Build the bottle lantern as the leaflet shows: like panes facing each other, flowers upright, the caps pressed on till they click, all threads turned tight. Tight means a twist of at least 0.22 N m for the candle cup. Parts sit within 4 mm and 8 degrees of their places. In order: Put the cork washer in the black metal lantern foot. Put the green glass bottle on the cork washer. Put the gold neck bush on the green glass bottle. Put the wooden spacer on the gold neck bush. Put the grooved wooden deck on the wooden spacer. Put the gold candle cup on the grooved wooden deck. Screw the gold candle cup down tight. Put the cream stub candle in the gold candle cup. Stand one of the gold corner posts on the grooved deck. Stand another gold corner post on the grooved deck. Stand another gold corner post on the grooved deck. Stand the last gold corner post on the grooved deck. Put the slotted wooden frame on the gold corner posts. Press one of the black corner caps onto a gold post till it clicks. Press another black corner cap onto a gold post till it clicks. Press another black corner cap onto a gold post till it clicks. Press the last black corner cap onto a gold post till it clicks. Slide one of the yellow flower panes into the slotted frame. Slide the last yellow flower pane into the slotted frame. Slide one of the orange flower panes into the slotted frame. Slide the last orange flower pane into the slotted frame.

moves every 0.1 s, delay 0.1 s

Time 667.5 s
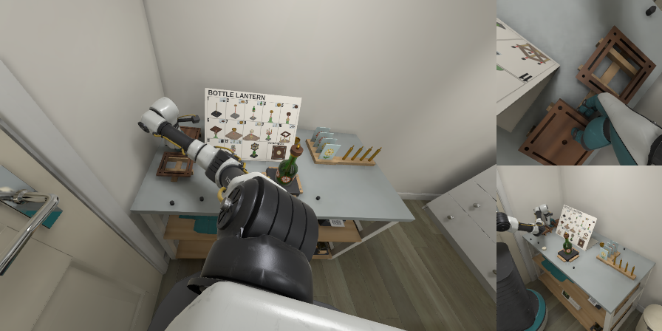C548 R443646406497563577503577437012t515537623i523565624m506563625r490540560l479539554e499605333 E423546

R501491499501500500500r500501498l500501498
R500491499502500501500
hold
R501496499t502518493m500487494r499501499l500501499
hold
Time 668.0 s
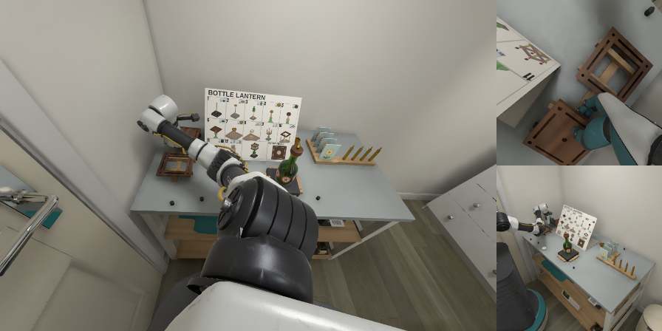C548 R443643406496562579503579438009t515539622i523564624m506563625r491541558l479540552e500605334 E423546

hold
R501495499501500500500m499486494r500501499l500501499
R501492500502500500500
R501489501503500500500
R501488502503500500500
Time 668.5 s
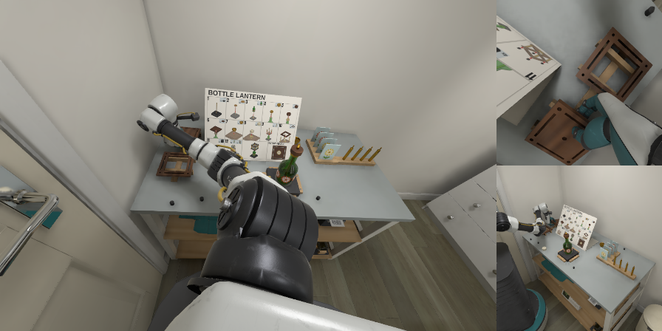C548 R443641407496560580503580440008t515539623i523563624m507562625r490542556l478542551e500605334 E423546

R501488502503500500500
R501487503504500500500t502519492r500501500
R501487503504501500500
R500487503504501501500
R500485502505500501500
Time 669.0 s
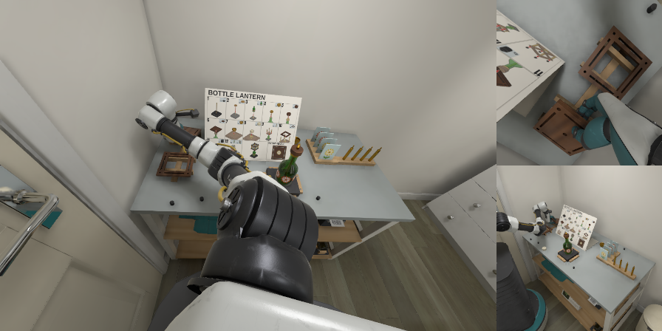C548 R443636409497556583503583444007t516540623i523563624m507561624r490543556l478542550e500604334 E423546

R501482501506500500500
R502479500506500500500
R501477499506500500500t499520492i500494499
R500475499505500500500
R500476498504500500500
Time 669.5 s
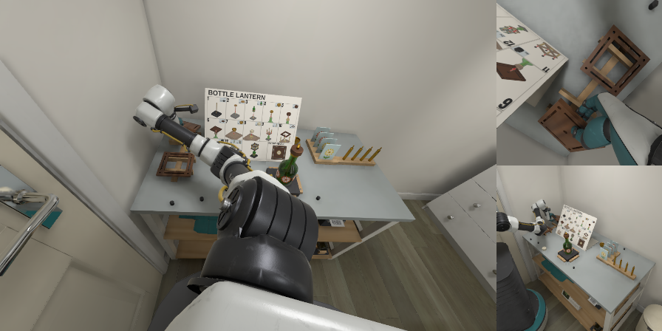C548 R443628410496548588502588452007t517540623i523563624m507560624r490543556l478542550e502603335 E423546

R501481498503500500500
R501488498
R501493499501500500500
hold
hold
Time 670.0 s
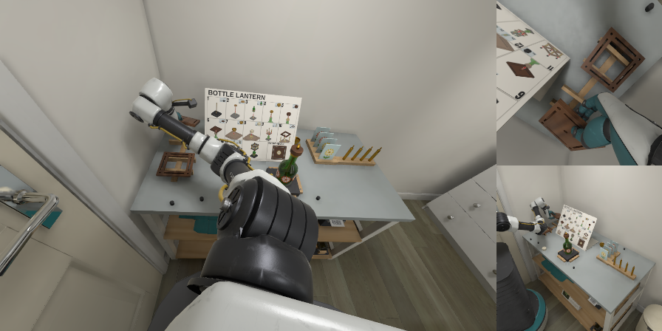C548 R443622410496545589502589455007t517540624i524563624m507560624r490543556l478542550e502602336 E423546

hold
R501492495505499501500
R502486490509498501500
R502481486512497501500t498520491m499490496
R502478485514497501500
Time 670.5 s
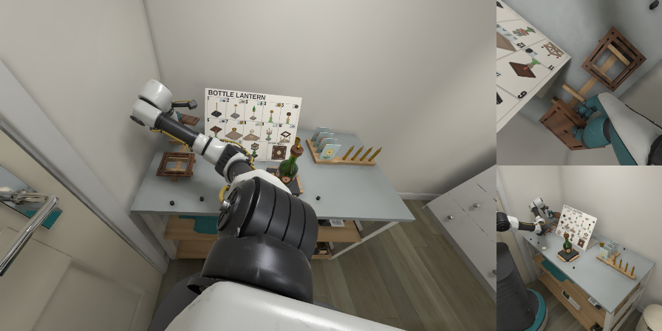C548 R443619408494539592502592461007t517540623i524563624m506560624r490543556l478542550e505602337 E423546

R501477485515496501500
R501477484515496501500
R501477484514496502500
R501478485514497502500
R501481488513497501500
